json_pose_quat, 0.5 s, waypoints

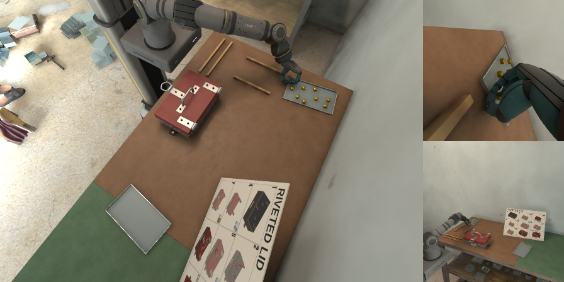R 683 70 2, 15 -32 -93, 98 18 10, 0, tips 15 33 90, 16 44 91, 5 36 61. Base. Camera 677 -536 702, -19 29 -94, 86 52 -1
{"arm": {"position": [0.683, 0.070, 0.002], "rotation": [0.164, 0.637, 0.749, -0.075], "gripper": 0.000, "thumb": [0.015, 0.033, 0.090], "index": [0.016, 0.044, 0.091], "middle": [0.005, 0.036, 0.061]}, "base": [0.000, 0.000, 0.000]}

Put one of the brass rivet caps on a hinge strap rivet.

{"arm": {"position": [0.682, 0.038, 0.000], "thumb": [0.015, 0.037, 0.088], "index": [0.016, 0.040, 0.089], "middle": [0.006, 0.036, 0.055]}}
